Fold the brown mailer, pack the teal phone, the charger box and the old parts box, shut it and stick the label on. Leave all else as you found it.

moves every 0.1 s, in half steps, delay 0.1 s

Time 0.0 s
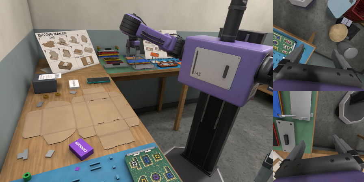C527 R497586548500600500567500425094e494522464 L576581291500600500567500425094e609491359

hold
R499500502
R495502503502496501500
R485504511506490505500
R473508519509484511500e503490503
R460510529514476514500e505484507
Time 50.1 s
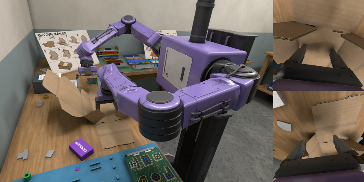C527 R444608449512594468594500535088e490526525 L473615410490596526406500465080e516554322

R567486504516498506500
R543492476512498502489
R530506452509498502500
R527520437509500502489
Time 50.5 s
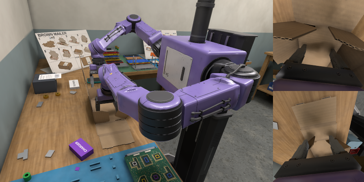C527 R457605450508597477594501535069e495524529 L473615410490596526406500465080e516554322

R525530430512500502500
R525536430513500503512
R520536439515500504500e452466408
R517538452516500506516e460474414
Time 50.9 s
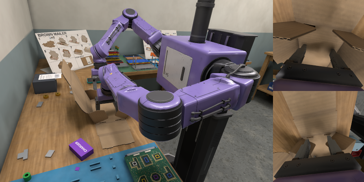C527 R461608440506598483594500535069e488516517 L473615410490596526406500465080e516554322

R511536465515500504500
R508532475512500505509
R502522486
hold
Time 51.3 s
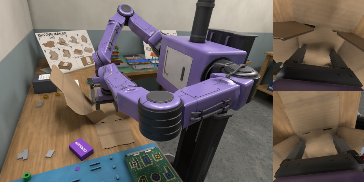C527 R464614433503600492594500535094e483512504 L473615410490596526406500465080e516554322

hold
hold
hold
R497502497500500500493
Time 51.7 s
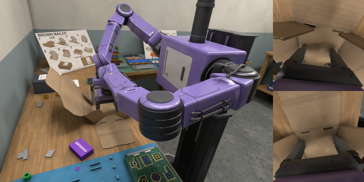C527 R464615432502600493594500535094e482512502 L473615410490596526406500465080e516554322

R500500494
R502498488501500498476
R503496484503500500500
R502496486504500501471
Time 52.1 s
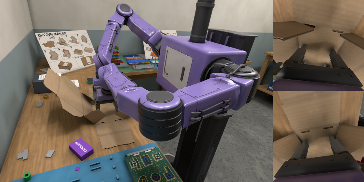C527 R465615432502600493594500535062e482512501 L473615410490596526406500465080e516554322

R499496492506500502500
R498496496
R497496500
hold
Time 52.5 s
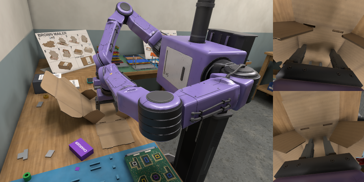C527 R465614430501600496594500535033e481510498 L473615410490596526406500465080e516554322

hold
R497502500501500498480
hold
hold
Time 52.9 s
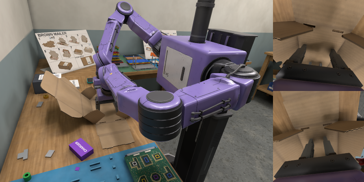C527 R465613430501600496594500535025e482509498 L473615410490596526406500465080e516554322

hold
hold
hold
R496462499502500501500
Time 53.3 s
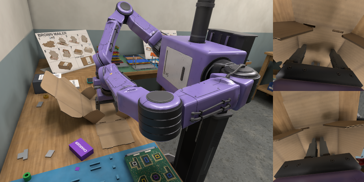C527 R465613430501600497594500535013e481509498 L473615410490596526406500465080e516554322

R493424502503502503500
R486390514506510502500e547458534
R481386531506524502507
R475414555506550500500
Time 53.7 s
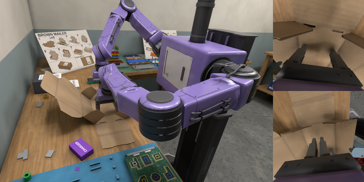C527 R464601431500600498595501532016e485505500 L473615410490596526406500465080e516554322

R471450575501574498511
R468480588501590498500e548482548
R467496592501598498513e545488546
R468510594500600497500
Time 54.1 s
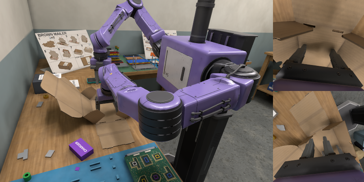C527 R460592442499600499600500494044e494501508 L473615410490596526406500465080e516554322

R470522592498602496515
R471538588497602495500
R473554582494600492520
R475568573492598491500e504510517
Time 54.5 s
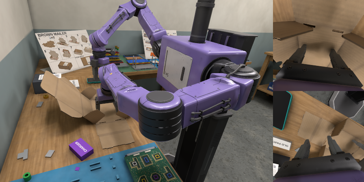C527 R456596457501600498581498441074e501499514 L473615410490596526406500465080e516554322

R477574564491592492514e494516516
R483576548494566495500
R490572531
R494552513
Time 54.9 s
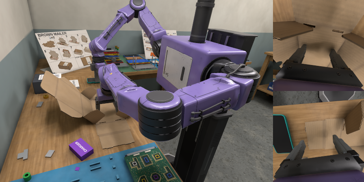C527 R453607467503600492546491411093e500502516 L473615410490596526406500465080e516554322

R496528505
hold
R497504500500500500500
hold
hold
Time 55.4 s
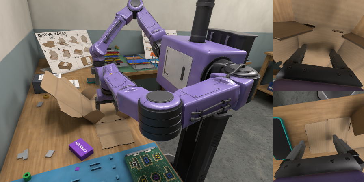C527 R452612468503600492543491410093e498503516 L473615410490596526406500465080e516554322

R496516499 L497522500
R495528496
R496528492
R499518486
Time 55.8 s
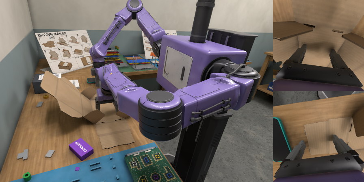C527 R452615467503600492543491410093e496504515 L473615410490596526406500465080e516554322

R501508483
R504506480
R503504481
R502502486495500503500
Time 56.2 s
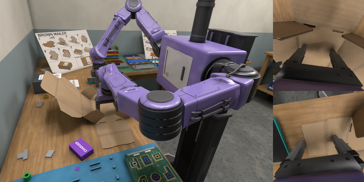C527 R453615466502600493543493410094e495503512 L473615410490596526406500465080e516554322

R499500492491500514500e520496517
R499498492487498525500
R499498492483498536500
R499496492482502537500
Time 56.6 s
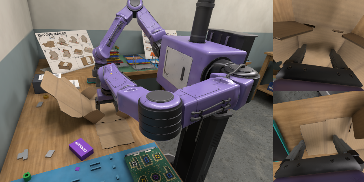C527 R453615465493599490543494410094e497502513 L473615410490596526406500465080e516554322

R493494486482518524500
R487488484484532507500
R490472481490532497500e516490503
R494454479494520492500e525496521
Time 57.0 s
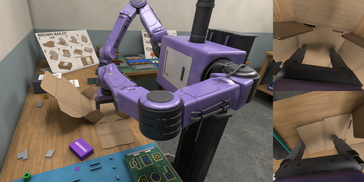C527 R452614464479596484535492407094e501496510 L473615410490596526406500465080e516554322

R503434471499508489500e532496527
R511422462502502486500e530494520
R516420450503500484500e522490508
R520424441504500483500
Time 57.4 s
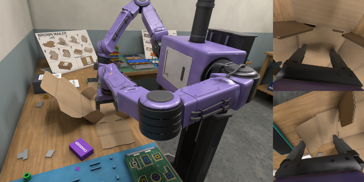C527 R452603461483598486528491405094e506495512 L473615410491596525406500465080e516554322

R524432431504496483500
R529442425504492483500 L497522500500500500500
R533458420504486485500
R535474417503484490487
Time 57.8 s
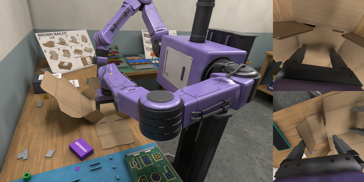C527 R457592450492599489530491405094e507492509 L473615410490596526406500465080e516554322

R533488420e482490456
R528498427500492497489e484492457
R520504439
R516506450498500499492
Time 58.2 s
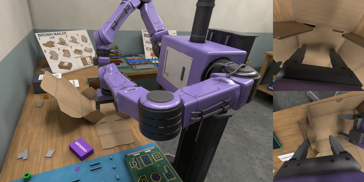C527 R462590438496599490535492407070e505490502 L473615410490596526406500465080e516554322

R509506468
R502504486
R488500524500500500500
R474492559503500500500
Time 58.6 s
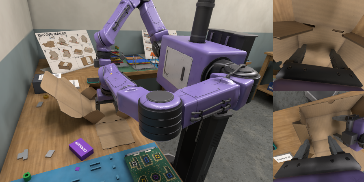C527 R464590433496599490535492407062e503488497 L473615410490596526406500465080e516554322

R460482594506500502500
R452474614509500502500e532516577 L496520502
R450474625510500503500e520556616 L496504502
R449480629510500503500e499614656 L496482499497500500500
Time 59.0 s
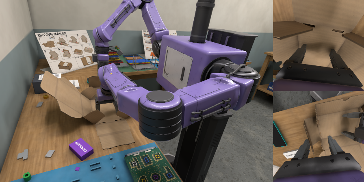C527 R459587447495600493535495407062e507490505 L473615410490596526406500465080e516554322

R447492635512502505500e488668673 L498444490490500497500e495458506
R447504638513502506500e489698656 L505402475478500492504e493424512
R451522633e496704622 L511382444470502486500e503404505
R456538617e506690586 L515386414468502479506e513400497
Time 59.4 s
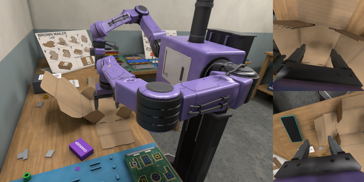C527 R450585468493600498536500407062e507511530 L473606408493598519406500465084e515548323

R469536581e507634548 L511420397472502474500e518430484
Re505576522 L507454399479502475504
R493510518 L503482424487500481500
hold
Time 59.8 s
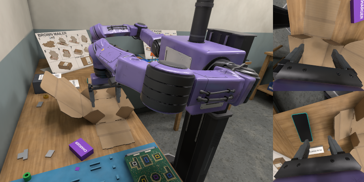C527 R446590480492600499535502406062e508536541 L474593393505600505406507465094e518536321

hold
hold
hold
hold
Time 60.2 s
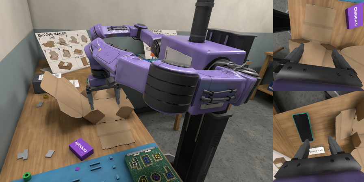C527 R446590481492600500535503406062e508537541 L474593390508600503407509465094e519535320

hold
hold
hold
R503498500 L503500500
hold
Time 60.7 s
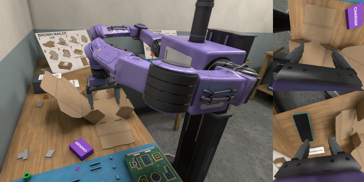C527 R446590481492600500535503406062e508537541 L474593390508600503407509465094e519535320

L503500500
hold
hold
L501520498
L503534497
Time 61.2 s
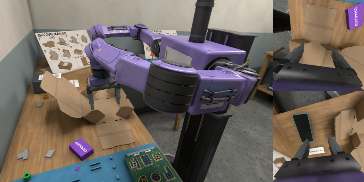C527 R446590481492600500535503406062e508538542 L475593390508600503407509465094e519535320

L504534495
L504520498
L517512504500500497500
L531510510502500494500
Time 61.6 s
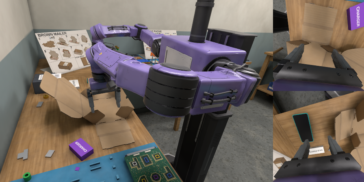C527 R446590481492600500535503406062e508538542 L475596389507600503407508465094e519536319

L541512516503500490500
L544514516505500488500e501512496
L534522513500500497500
L520528507497500510500
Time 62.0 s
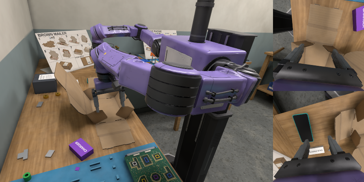C527 R446590481492600500535503406062e508538542 L480597391509600504407510465094e520536318

L507528501495500512500
hold
L500524497498500499500
L495526496500500497497
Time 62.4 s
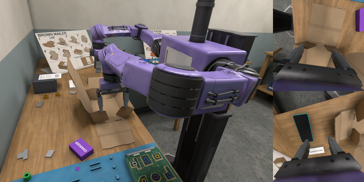C527 R446590481492600500535503406062e508538542 L483598392504600502407505465094e520536318

L494528495500500497500
L491530495500500497489
L491532495
L491534495498500499485
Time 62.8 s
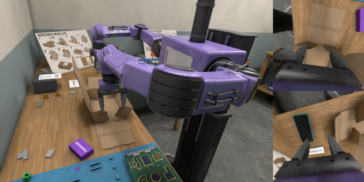C527 R446590481492600500535503406062e508538542 L482598392506600503407506465078e520537318

L491538495497500500500
L492536494496500505475
L494536495
hold
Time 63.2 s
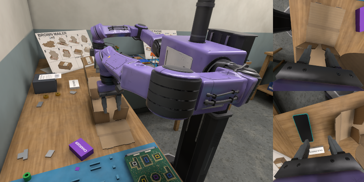C527 R446590481492600500535503406062e508538542 L481601391505600502407506465035e520538318

hold
L500522497500500500496
hold
L501520498
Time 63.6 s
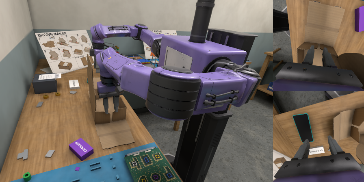C527 R446590481492600500535503406062e508538542 L480601391503600502407504465029e520538318

hold
hold
R482540487497500510500e497528503 L500518497496500505500
R470568470493500520500e493538502 L500518497495500509500
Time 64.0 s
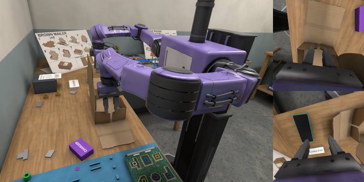C527 R446590481492600500535503406062e508538542 L480601391503600502407503465029e520538318

R483552439e478504489 L498516499495500509500
R505506413495500512500 L498516499496502505505
R526464394
R536450389
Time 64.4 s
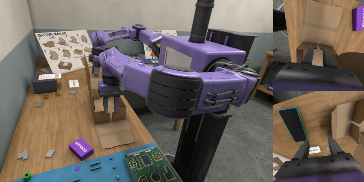C527 R444596472483599498534504406062e505538540 L480601391498600499407498465033e520537318

R540456390
R540470390e459412431
R540490390
R538510393497500500500
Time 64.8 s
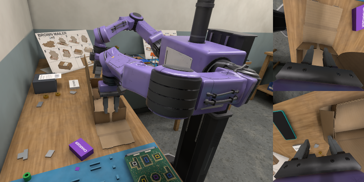C527 R451589454482598498534504406062e498522530 L480601391498600499406498465033e520537318

R531528404494498510500
R523542417490498521500e466476448
R512550439488498529500e473496470
R502552463486500532500e480508486
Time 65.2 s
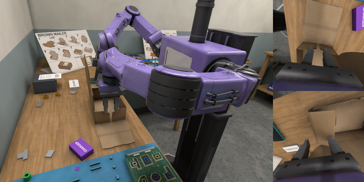C527 R456593439476597495534504406062e492513519 L480601391498600499406498465033e520537318

R493554484486500532500e487520503
R487554500487500531494
R484556507487498528500
R483554511488498529494
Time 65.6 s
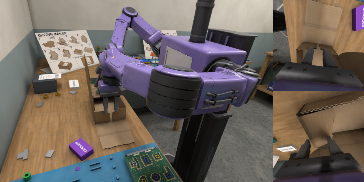C527 R455601436458590489533504406056e489515517 L480601391498600499406498465033e520537318

R483552511490498528500
R484546510491500524494
R488536505493500515500
R491526505495500509495
